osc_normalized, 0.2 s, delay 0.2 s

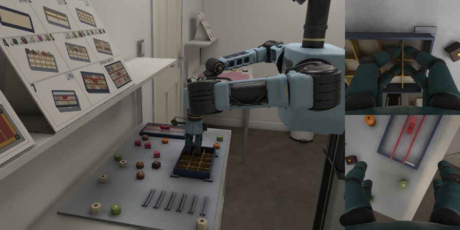R 462 -315 944, 38 18 -91, 42 -91 0, 112, tips 19 -66 131, 19 66 131, -19 66 131, -19 -66 131. L 416 -61 856, 1 0 -100, 0 -100 0, 3, tips 19 10 130, 19 -9 131, -19 -9 131, -19 10 131. Base. Camera 250 999 1364, 22 -92 -32, -97 -23 1

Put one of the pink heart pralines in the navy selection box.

[0.000, 0.000, 0.000, 0.000, 0.000, 0.000, -1.00, 0.000, 0.000, 0.000, 0.000, 0.000, 0.000, 0.000, 0.000, 0.000, 0.000, 0.000, 0.000, 0.000, 0.000, 0.044, 0.000, 0.000, 0.000, 0.74, 0.000, 0.000, 0.000, 0.000, 0.000, 0.000, 0.000, 0.000, 0.000, 0.000, 0.000, 0.000, 0.000, 0.000, 0.000]
